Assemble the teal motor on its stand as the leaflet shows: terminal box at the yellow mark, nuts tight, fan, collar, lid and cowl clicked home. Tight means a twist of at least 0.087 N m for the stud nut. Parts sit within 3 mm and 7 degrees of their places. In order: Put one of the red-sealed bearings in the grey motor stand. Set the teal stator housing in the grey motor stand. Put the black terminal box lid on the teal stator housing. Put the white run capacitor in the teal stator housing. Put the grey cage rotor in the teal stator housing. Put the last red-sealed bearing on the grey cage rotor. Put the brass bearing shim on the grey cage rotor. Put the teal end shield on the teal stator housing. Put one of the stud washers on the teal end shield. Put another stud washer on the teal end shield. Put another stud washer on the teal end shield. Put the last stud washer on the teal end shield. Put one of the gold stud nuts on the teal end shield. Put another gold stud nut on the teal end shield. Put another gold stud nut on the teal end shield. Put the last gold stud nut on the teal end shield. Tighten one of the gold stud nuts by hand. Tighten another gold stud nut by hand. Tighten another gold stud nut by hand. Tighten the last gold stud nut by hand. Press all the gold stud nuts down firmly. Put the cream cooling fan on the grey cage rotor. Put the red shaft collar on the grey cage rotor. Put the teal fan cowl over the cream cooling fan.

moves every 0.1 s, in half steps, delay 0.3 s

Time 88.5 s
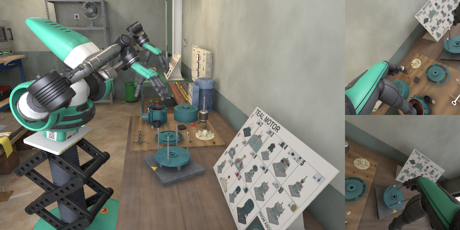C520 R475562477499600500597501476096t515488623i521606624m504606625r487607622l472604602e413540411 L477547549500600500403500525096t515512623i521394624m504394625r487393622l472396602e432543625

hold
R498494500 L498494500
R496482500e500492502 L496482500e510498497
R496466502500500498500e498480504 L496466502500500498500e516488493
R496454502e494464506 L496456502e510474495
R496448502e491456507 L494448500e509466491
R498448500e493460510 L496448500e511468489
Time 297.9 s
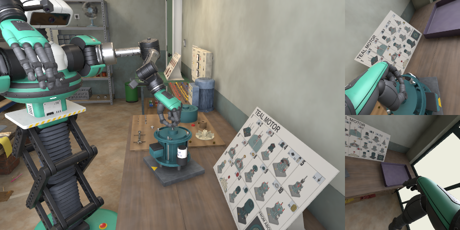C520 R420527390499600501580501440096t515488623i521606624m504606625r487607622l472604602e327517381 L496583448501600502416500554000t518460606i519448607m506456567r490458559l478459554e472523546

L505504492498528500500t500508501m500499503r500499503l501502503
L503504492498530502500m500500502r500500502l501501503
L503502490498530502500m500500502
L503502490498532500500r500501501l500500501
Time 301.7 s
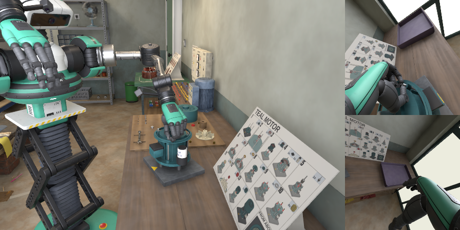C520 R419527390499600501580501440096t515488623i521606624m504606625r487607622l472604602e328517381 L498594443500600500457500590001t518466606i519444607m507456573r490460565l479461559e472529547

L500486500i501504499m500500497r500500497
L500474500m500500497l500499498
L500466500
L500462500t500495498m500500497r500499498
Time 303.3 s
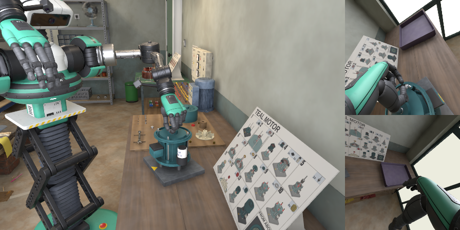C520 R419527390499600501580501440096t515488623i521606624m504606625r487607622l472604602e328517381 L497587444500600501455499589001t518466607i519444608m507456564r490459557l479459552e472527548

L489508491
L490516493
L496524498
L498528500
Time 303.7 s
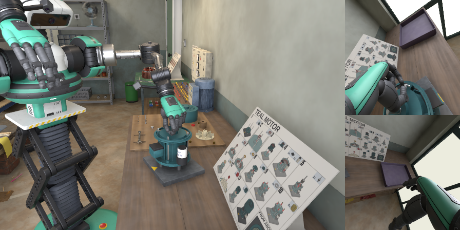C520 R419527390499600500580501440096t515488623i521606624m504606625r487607622l472604602e328517381 L497588443501600501454499589001t518466607i519444608m507456564r490459557l479459552e472527547

L500524500e500502496
L500514500
hold
hold
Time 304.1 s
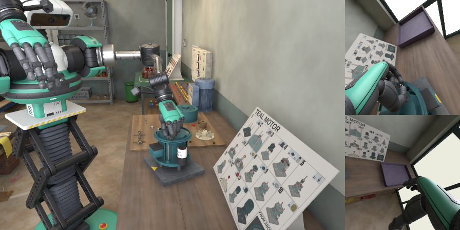C520 R419527390499600501580501440096t515488623i521606624m504606625r487607622l472604602e328517381 L496593442501600502454499589001t518466607i519444608m507456564r490459557l479459552e472529546

hold
Lt501497498i501503498r500499500
Lt500499500i500501500
L500506502t500501500i500499500r500501500
Lt500502500r500501500
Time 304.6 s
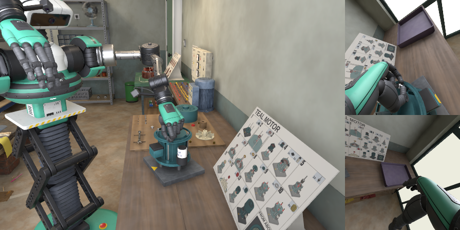C520 R419527390499600500580501440096t515488623i521606624m504606625r487607622l472604602e328517381 L496594442501600502454499589001t517466607i519444608m507456564r490459557l479459552e472528546

Lt500503500i500497500
Lt500504501i499497501
Lt500507502i499491501m500500502r500500501l500500501
Lt500507501i498490501m500501505r500500503l500500503
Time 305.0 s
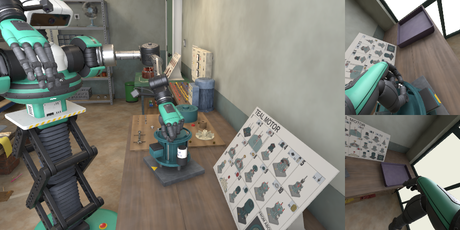C520 R419527390499600501580501440096t515488623i521606624m504606625r487607622l472604602e328517381 L496594442501600502454499589002t517466606i519444607m507456564r490459558l479459552e472528546

Lt500507502i499490501m500500506r500501503l500501503
Lt500506501m500500506l500501503
L500500502i500501500m500500505r500500502
L500486502r500500502l500500502
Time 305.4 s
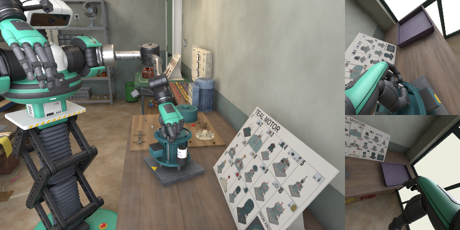C520 R419527390499600501580501440096t515488623i521606624m504606625r487607622l472604602e328517381 L495594442501600502454499589011t517471606i517435608m507457567r490459559l478459554e472528546

L502466502i500503500r500500502
L502436500t500498500m500500501r500500502l500500502
L498416502500498500500t500495500r500500502
L487418513500490500500r500500502
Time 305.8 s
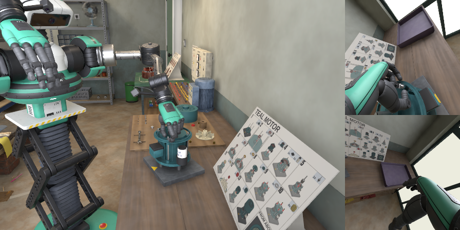C520 R419527390499600501580501440096t515488623i521606624m504606625r487607622l472604602e328517381 L496592442501600502454499589016t517476607i517434608m507457573r490460562l478460557e472528546

L474436528500480500500r500500502l501500501e494468528
L465466542500472500500r500500502e494474536
L459496549500466500500
L457512551500464500500l500501501
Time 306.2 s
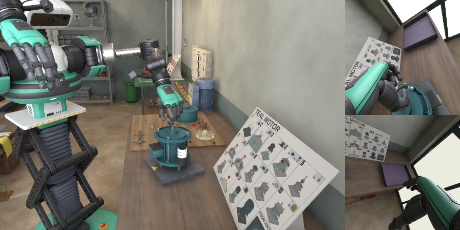C520 R419527390499600501580501440096t515488623i521606624m504606625r487607622l472604602e328517381 L494576445501600501449499586012t518472607i517435608m507457574r490460564l478460558e471523549

L455522551502464502500
L455522549502464502500
L457524549502464502500
L461524552502464500500
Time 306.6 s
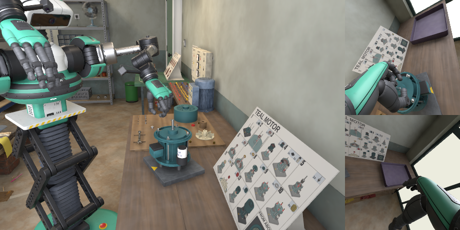C520 R419527390499600501580501440096t515488623i521606624m504606625r487607622l472604602e328517381 L485575455501600501429500571011t517471607i517435608m507457574r490460566l479461559e470520557

L464526554502464500500e497502514
L470526554502464500500e497502516
L478524557502462500500e497504516
L486524559502462502500
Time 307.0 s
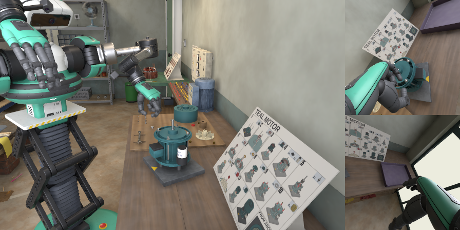C520 R419527390499600501580501440096t515488623i521606624m504606625r487607622l472604602e328518381 L476580466500600501413500549011t517471607i517435608m507457574r490460566l478461560e469522562

L494522560502464502500
L502524560502464500500
L510524563502464500500
L514524565500464500500
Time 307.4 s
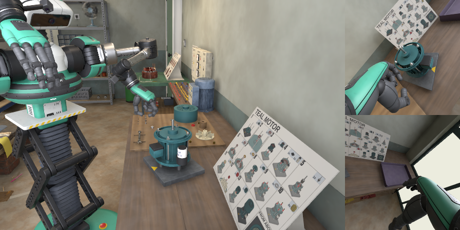C520 R419527390499600501580501440096t515488623i521606624m504606625r487607622l472604602e328518381 L472585478500600501403500523011t517471607i517435608m507457574r490460566l478461560e467523566

L516524565500464500500
L518522563502464500500
L516522563502464500500
L516522563500464500500
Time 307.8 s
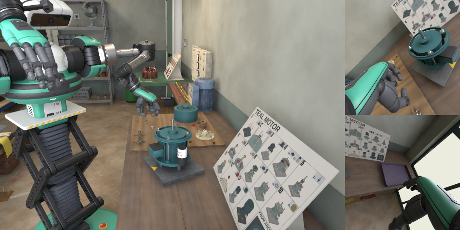C520 R419527390499600501580501440096t515488623i521606624m504606625r487607622l472604602e328518381 L474590492500600500400500496011t517471607i517435608m507457574r490460566l478461560e465527573

L516522563500464500500
L516522563502464500500
L518522565502464500500
L518522565500464500500
